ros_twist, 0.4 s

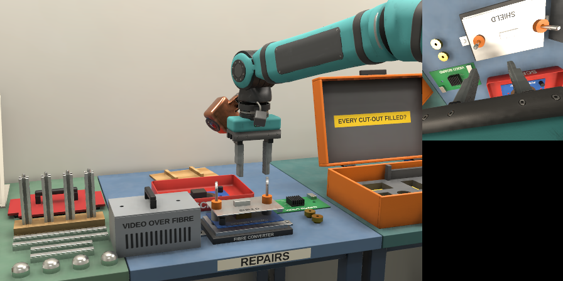R 616 64 121, -1 1 -100, 17 98 0, 52. Camera -357 670 454, 87 -45 -23, -46 -89 0

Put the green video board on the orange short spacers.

twist: {linear: {x: 0.052, y: -0.207, z: -0.083}, angular: {x: 0.00, y: 0.00, z: 0.00}}
gripper: {position: 0.052}
